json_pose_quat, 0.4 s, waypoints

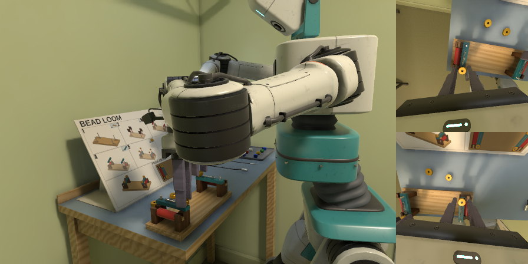R 370 17 90, 0 0 -100, -37 -93 0, 34. L 357 222 88, 0 0 -100, 1 -100 0, 33. Base. Camera 165 774 358, 26 -95 -18, -97 -26 -4
{"right": {"position": [0.370, 0.017, 0.090], "rotation": [0.001, -0.982, 0.190, 0.002], "gripper": 0.034}, "left": {"position": [0.357, 0.222, 0.088], "rotation": [0.002, 1.000, 0.004, 0.001], "gripper": 0.033}, "base": [0.000, 0.000, 0.000]}

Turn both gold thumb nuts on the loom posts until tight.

{"right": {"rotation": [-0.001, -0.966, -0.258, 0.002]}, "left": {"rotation": [0.001, 0.898, 0.440, 0.001]}}
